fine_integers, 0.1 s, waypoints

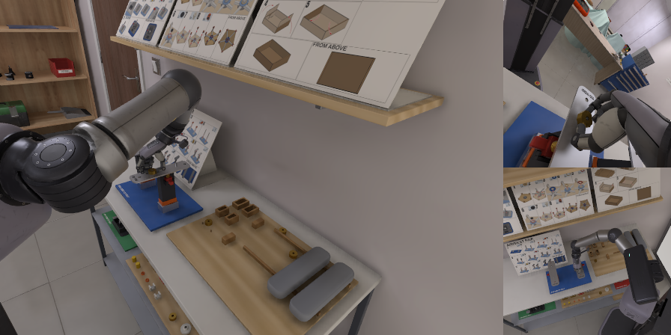R 493 -79 171, 0 0 -100, -52 85 0, 12, tips 14 22 91, 14 56 92, 6 36 62, -8 33 55. Base. Camera -292 -486 655, 88 9 -47, 13 -99 5
49345,-7885,17067,-8499,30232,54,1177,1418,2153,9081,1441,5568,9232,569,3612,6185,-828,3344,5501,0,0,0

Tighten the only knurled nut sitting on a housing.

49544,-7859,17067,-2139,31299,28,0,1503,2867,8747,1573,4757,8824,569,3612,5985,-828,3344,5201,24,27,1
